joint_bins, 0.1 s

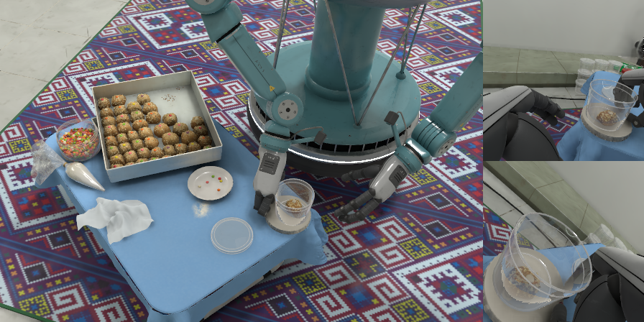R joints 42 8 -89 53 -29 -52 115, 434 -80 10, 3 0 -100, 99 -12 3, 3, tips 18 32 107, 18 58 108, 7 43 69. L joints 23 18 -57 47 21 27 58, 375 74 38, 3 -75 -66, -100 -4 0, 92, tips 15 7 124, 21 -100 125, 4 -100 125. Torso joints 25. Camera 1102 39 851, -67 -18 -72, -28 96 2

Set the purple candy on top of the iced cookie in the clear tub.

128 130 128 132 129 126 126 5 128 128 128 128 128 128 128 128 128 128 128 128 128 128 128 128 245 128 128 128 128 128 128 128 128 128 128
